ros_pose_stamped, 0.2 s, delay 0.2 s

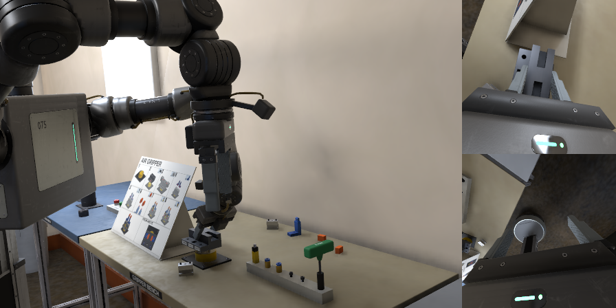R 562 -293 332, 0 0 -100, 0 -100 0, 110. L 396 293 83, -47 49 -73, 72 70 0, 44. Base. Camera 704 -1038 500, -16 98 -14, 99 15 -7
right_pose: {position: {x: 0.5617, y: -0.2931, z: 0.3316}, orientation: {x: 1.000, y: 0.000, z: 0.000, w: 0.000}}
right_gripper: {position: 0.1100}
left_pose: {position: {x: 0.3960, y: 0.2926, z: 0.0833}, orientation: {x: -0.364, y: -0.857, z: -0.141, w: 0.337}}
left_gripper: {position: 0.0440}
base: {forward: 0.0000, left: 0.0000, turn_left: 0.000}

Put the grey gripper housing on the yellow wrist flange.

right_pose: {position: {x: 0.5612, y: -0.2933, z: 0.3318}, orientation: {x: 1.000, y: 0.000, z: 0.000, w: 0.000}}
left_pose: {position: {x: 0.3951, y: 0.2921, z: 0.0784}, orientation: {x: -0.360, y: -0.859, z: -0.137, w: 0.337}}
left_gripper: {position: 0.0340}
